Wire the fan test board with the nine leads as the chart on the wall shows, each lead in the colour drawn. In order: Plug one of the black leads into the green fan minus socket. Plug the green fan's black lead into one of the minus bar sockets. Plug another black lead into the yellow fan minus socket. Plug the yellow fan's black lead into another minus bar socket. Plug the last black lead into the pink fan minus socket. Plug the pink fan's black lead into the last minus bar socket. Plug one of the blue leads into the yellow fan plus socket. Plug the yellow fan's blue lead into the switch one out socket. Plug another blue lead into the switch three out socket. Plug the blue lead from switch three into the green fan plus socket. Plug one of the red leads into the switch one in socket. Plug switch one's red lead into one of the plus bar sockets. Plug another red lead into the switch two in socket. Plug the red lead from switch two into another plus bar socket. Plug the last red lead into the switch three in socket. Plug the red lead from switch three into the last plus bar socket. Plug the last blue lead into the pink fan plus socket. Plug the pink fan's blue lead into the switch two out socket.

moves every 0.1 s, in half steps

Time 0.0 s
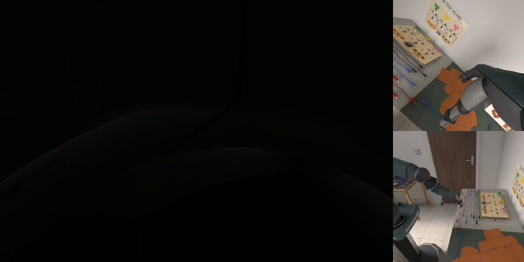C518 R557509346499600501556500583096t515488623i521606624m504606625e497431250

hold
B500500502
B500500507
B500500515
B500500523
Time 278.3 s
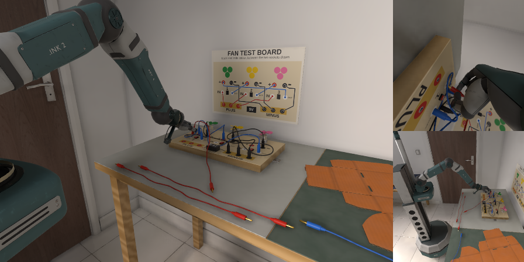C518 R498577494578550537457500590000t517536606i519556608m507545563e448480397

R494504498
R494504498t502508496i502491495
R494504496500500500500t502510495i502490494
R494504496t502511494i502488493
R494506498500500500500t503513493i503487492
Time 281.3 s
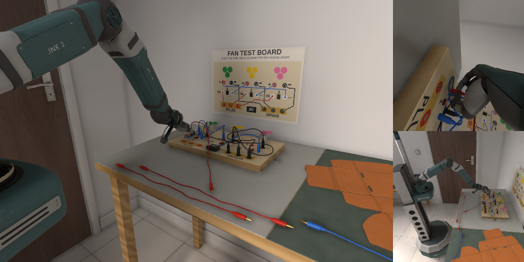C518 R495579493575557534460497592000t516536606i519556609m507545563e447479397

R500508498498502504500
R500514498498504508500t504521487i504480485
R500518498498504508500t504523484i505478482
R500522496496504508500t505524484i505477482
R502524496496504508500
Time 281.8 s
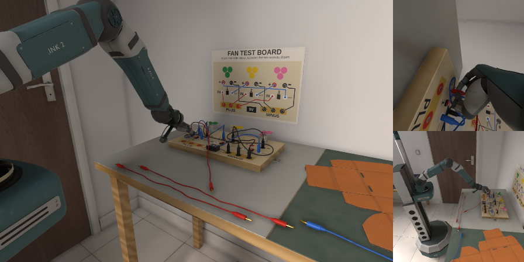C518 R495580492572562531463496593000t515537606i519556609m507545563e448479397

R500524498496504508500
R500528498
R500524498
R500526498
hold
hold
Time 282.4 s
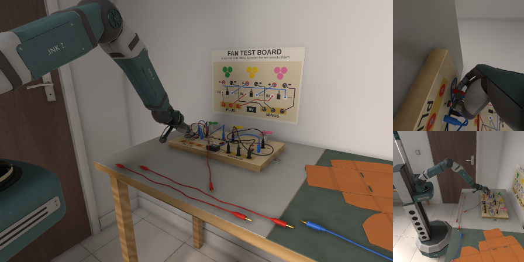C518 R495581492571564531464495593000t514537606i518556609m507545563e448480397

R500512500498500500500t506521487i505479484m500500501
R500500502500500500500t505510495i503490492m500499505
R500498502t504498500i500504497m500501507
R498502500t502492500i498509498m500499509
R496500500t501491500i494510499m500499507
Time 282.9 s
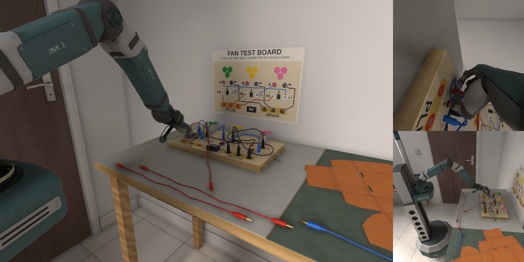C518 R495581492571564531464495593002t517534606i520559607m507545570e448480397

R494494498t501491501i497507501
R484480491500498500500t500497501i499502501
R475466485t500500501
R469446475502498502500t500502500
R472432463502502506500
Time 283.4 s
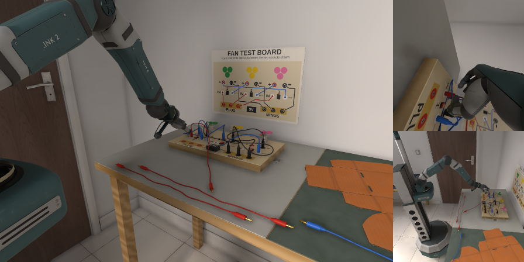C518 R490574489570564532463495593011t518528607i517566608m507543574e445472394

R488422445501510514500
R507422432501516520500
R521436427503522524500
R523456427505526526500
R523476431505528528500
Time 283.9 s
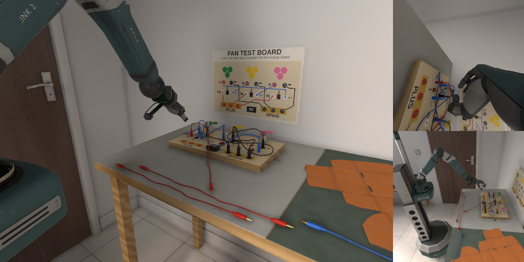C518 R490557472562575524479486597010t518529606i517566608m507543574e442454379

R523490435505528528500
R523498439505528526500
R523502439505528526500
R521504439507528526500
R521504441507528526500
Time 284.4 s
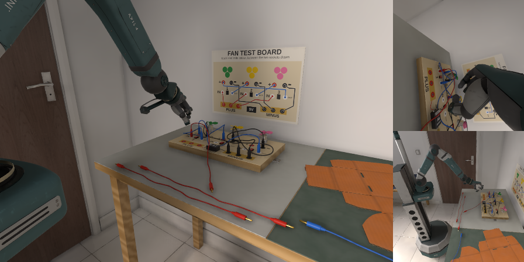C518 R495557456547587516507479597010t518529606i517566608m507543574e443448370

R521504441507528524500
R521504441507528524500
R519504441507530524500
R519504441507530524500
R519504443509530522500
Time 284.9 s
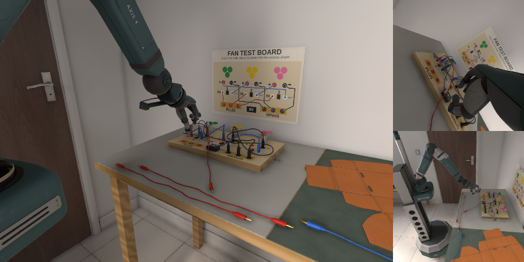C518 R498558441529595512537477590010t518529606i517566608m507543574e444444364

R521504443509530520500
R519504443507530520500
R519504443507530520500
R519504443509532520500
R517506443509532520500
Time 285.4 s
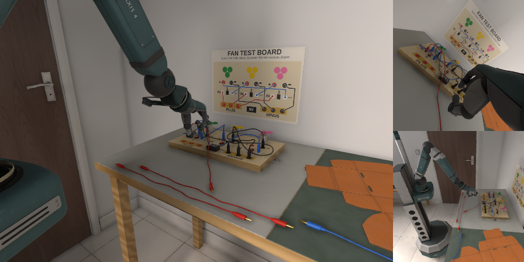C518 R502560426514598514565480574010t518529606i517566608m507543574e445442357

R516504445509532520500
R519504443509532518500
R519504443509532518500
R516504445509532516500
R516504445509532516500
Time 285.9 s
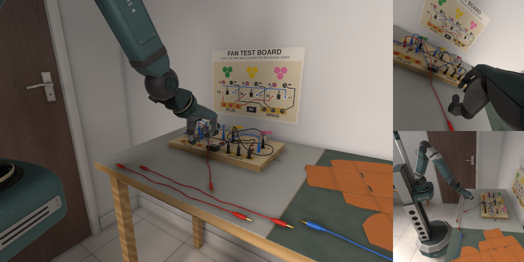C518 R505561412502598521586487550010t518529606i517566608m507543574e446440352

R516506445509532516500
R516512445511534517500
R516522447511532517500
R514546451509530514500
R512568456507526512500
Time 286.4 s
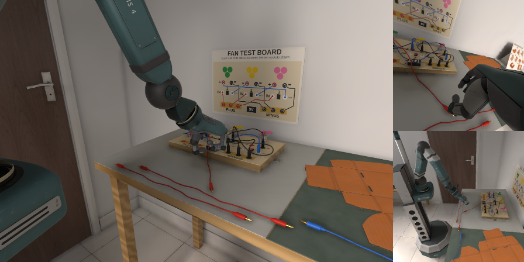C518 R509566399495595531597497522010t518529606i517566608m507543574e450440349

R509580472506516506500
R505578486502506502500
R502562494500502500500
R502540498
R502520498
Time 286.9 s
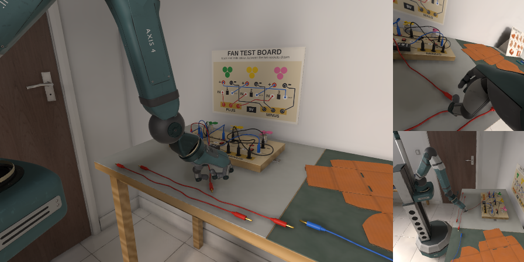C518 R510583396495594534599500515010t518529606i517566608m507543574e463451356

R500508500
hold
hold
hold
R498504510500496500500t500501499i501498499
R495510522500494500500t500507497i501492496m500500498
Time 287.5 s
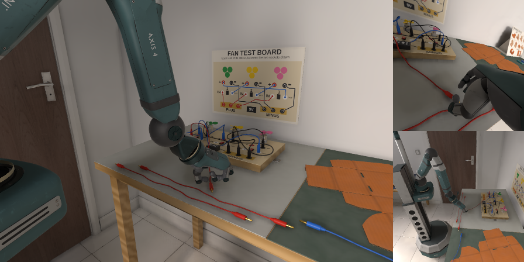C518 R510584396495594534599500516010t518529606i518565608m507543574e464452357

R495520522t500503499i501496499m500501500
R497526514500496500500t500509497i501492497m500500498
R498526506t500499501i500500501m500500501
R500522502t500497502i499503502
R500516500
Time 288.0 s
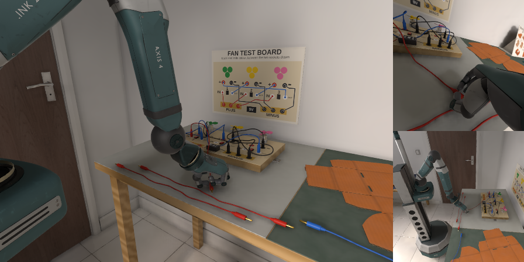C518 R509590400494594533598500519003t518534605i518560606m507543573e467456361

R500510500
hold
hold
Rt500505500i501495500
hold
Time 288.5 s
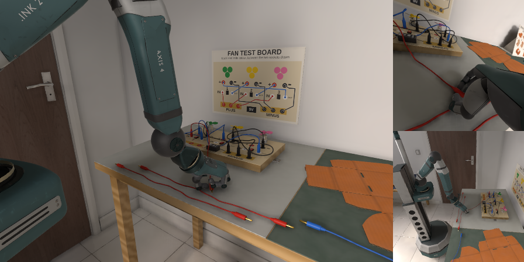C518 R509591400494594534598500518004t518533606i518560608m507543574e468457362

Ri501495500
Ri501495500
Rt500499499i500498499
Rt500501498i500496498m500500498
Rt500502498m500500497
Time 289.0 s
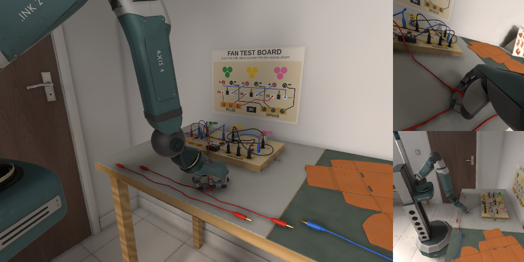C518 R509591400494594534598500518001t518534606i519557608m507543573e468457362

R500500500498496498500t500503499m500500497
R502500500494492496500t500502500m500500497
R502500500490486494500i500498499m500500497
R500500500486480491500
R500500502483476487500
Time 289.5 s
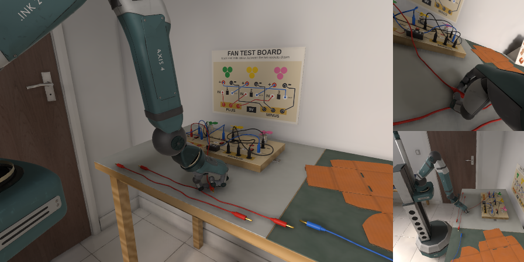C518 R509591399495596527596497528000t518534606i519556607m507543569e468457362

R500500502483472487500
R500500502481472485500
R500500502481472485500
R500500502481472487500
R500500502481472487500
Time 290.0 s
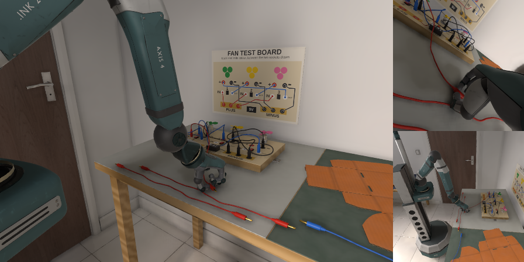C518 R509591399503600509585493552000t518534606i519556607m507543568e467456362

R500500502483472485500
R500500502483472485500
R498500502481472485500
R500500502481472485500
R500500502481472485500
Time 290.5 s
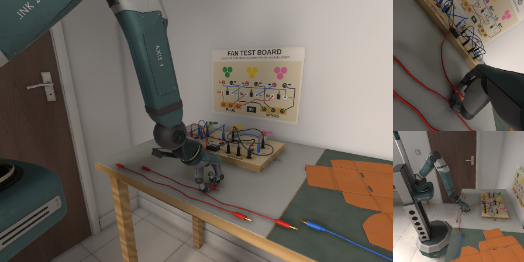C518 R510591399517598494566493575000t518534606i519556607m507543568e466456363

R498500502483472485500
R498500502483474487500
R498500502485474487500
R500500500486480489500
R500502500490486494500
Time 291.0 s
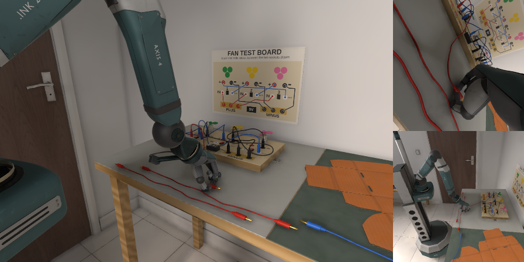C518 R510591399530594485547499588000t518534606i519556607m507543568e465456364

R500502500494490496500
R500502500496494496500
hold
hold
Rt500503499i500497499m500501499
R500500500t501504498i501496498
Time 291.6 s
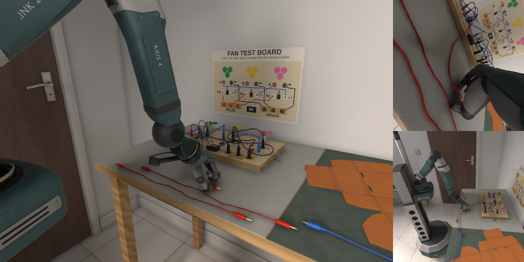C518 R510591399532593484544500590000t518534606i519556607m507544568e465456364

Rt501508496i502492496
R500498500t501512494i502490494m500500498
R500494500t501508497i501493497m500500497
R500488500t500506498i500494498
R500480500m500500497
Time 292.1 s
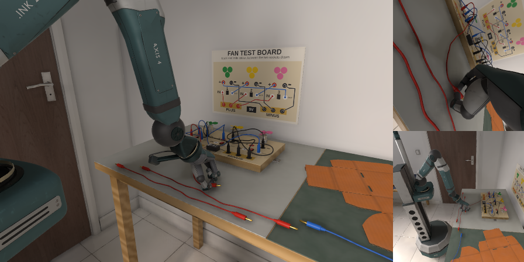C518 R510590399532593484544500590000t518535606i519556608m507544565e464455363

R500470500i501494497m500501498
R500460500
R500458500
R500472500
hold
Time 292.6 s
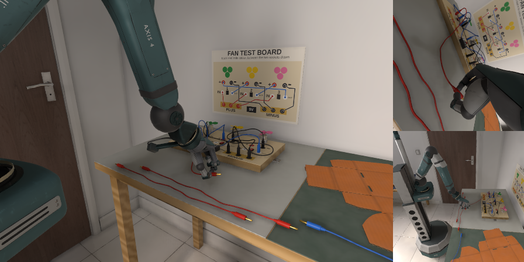C518 R510581399532593485544500590000t517535606i519556608m507545563e458449359

hold
hold
hold
hold
hold
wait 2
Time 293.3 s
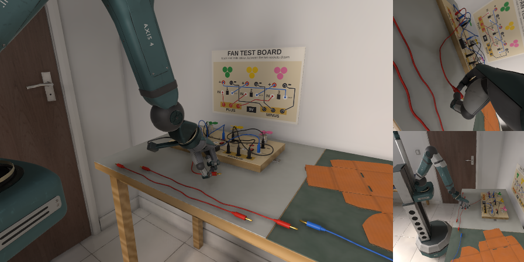C518 R510581399532593484544500590000t517535606i519556608m507545563e458449359

R495480512504502502500
R491456524510506504500
R482434541516510507500
R478422555522512509500
R475420567524512511500
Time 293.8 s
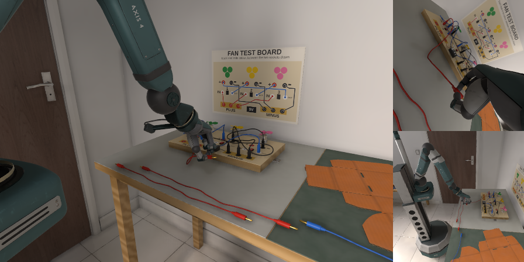C518 R507569407527596493550492586000t517535606i519556608m507545563e450443355

R473424573526512511500
R469430579525510513500t501507497i501493496
R468436583525510513500t502508496i502492495
R466438585525510515500t502510495i502491494
R466438585525510515500t502511494i502489493
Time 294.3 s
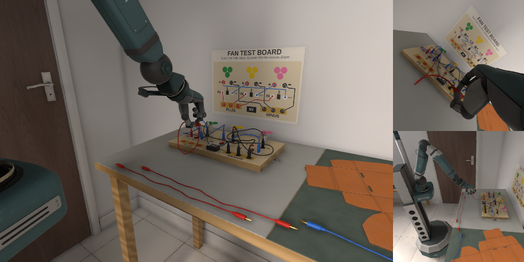C518 R499551428516598513559480578000t518535606i519555608m507545563e440438352

R466438583525510517500t502512493i502488492
R466438583525510517500t502513492i501487491
R466440583525510519500t502513493
R466444583525510519500
R469460577525512521500
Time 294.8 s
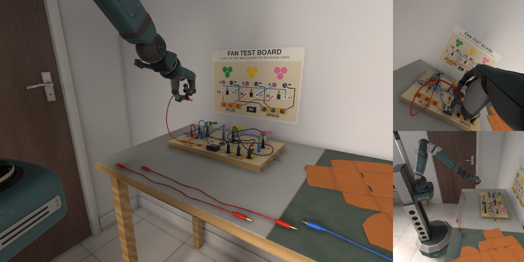C518 R492536447504595531569475568000t517536605i520555608m507545563e435437354

R471478569527514523500
R475500559527514523500
R480516551525514523500
R482532543525516525500
R484540537525516525500
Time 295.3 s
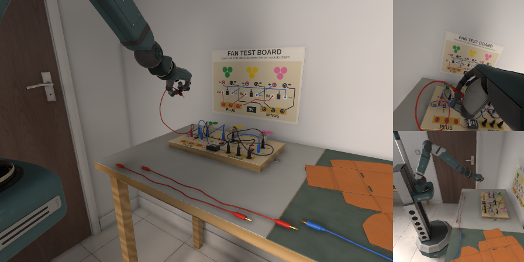C518 R485535465489583554583478551000t517536605i520555608m507545563e437441362

R485546533525514525500
R487548531525514525500t503508496i501490493
R489550532525514525500t502504499i500494496m500500499
R489552532523514525500
R487556531523512527500t502505498
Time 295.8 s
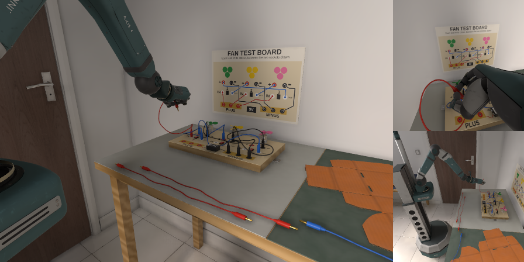C518 R481547475480565573593489536000t518535606i519555608m507545562e441450374

R487564529523512527500
R491578526519510521500
R493590518513506515500
R498592508508504508500
R502586502
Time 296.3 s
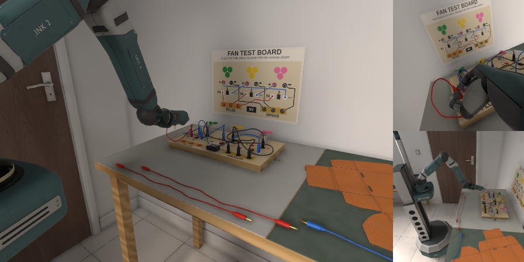C518 R478567481476550583596500528000t519535606i519555607m507545562e446466389

R516560503500502500500
R530534505500504500500
R536514508500504500500t499507497i501494497m500500501
R530506507500504500500
R520502503
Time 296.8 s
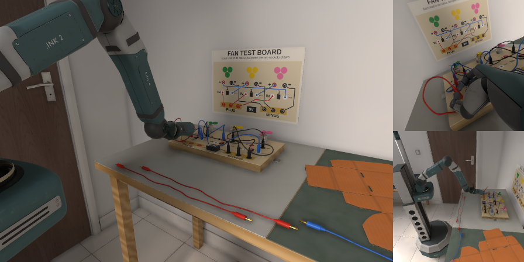C518 R484576483478550584597500525000t518535606i519555608m507545563e450475393

R510500500
hold
hold
hold
hold
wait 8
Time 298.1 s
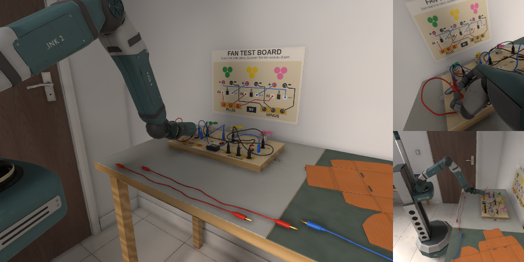C518 R486576483479550584597500525000t518535606i519555608m507545563e451475393

hold
hold
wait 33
R502506502
R502512504
R502512504
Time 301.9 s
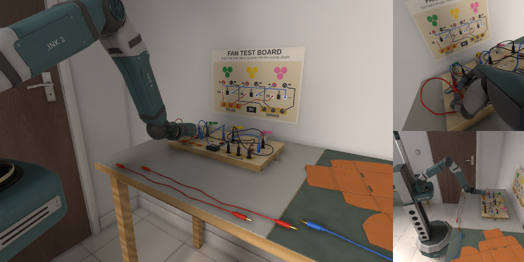C518 R486577483479550584597500525000t518535606i519555608m507545563e451476394

R500506502
R500506500
R500506498
hold
hold
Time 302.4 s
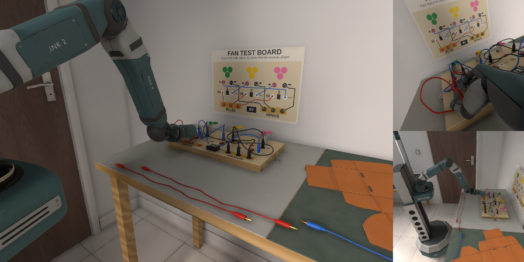C518 R486579483479550584597500525000t518535606i519555608m507545563e451477394

R500502500
hold
hold
Rt501509496i502492496
Rt501511494i502490494
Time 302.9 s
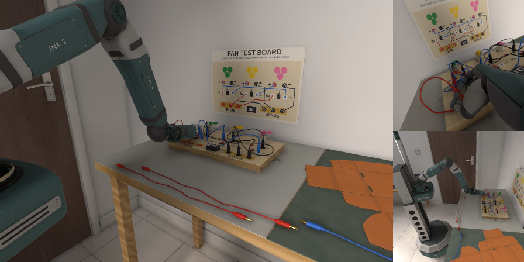C518 R486579483479550584597500525000t518535606i519555608m507545563e451478394

R502500496500500498500t501512493i502489493
R502500492t500508496i501492496m500500499
R500500490500500496500t500509495i501492495
R500500492t500511494i500490494
R500502492500500498500t500513493i502489493
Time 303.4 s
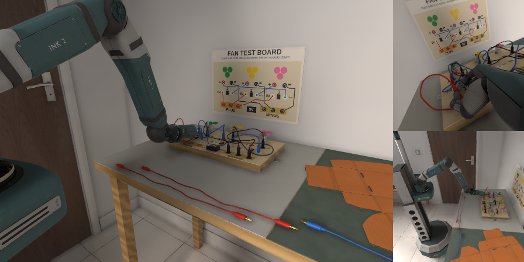C518 R486579482479550584597498525000t519535607i519555608m507545562e452477394

R498502492500500498500t501514492i503487492m500500501
R498504490500500496500t501515491i503486491
R500504490
R500504490500500498500
R498504492500500496500
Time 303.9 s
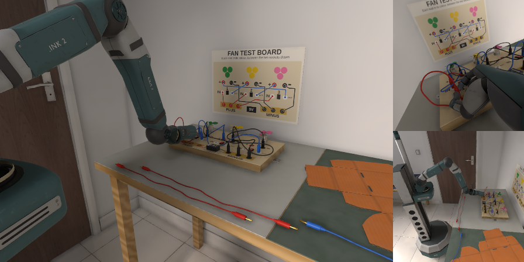C518 R486579480481550584597495525000t519535607i519555608m507545563e452477393

R498506494496496492500
R500508498493494488500
R500510500491494488500
R500510502490494490500
R498510500494496494500
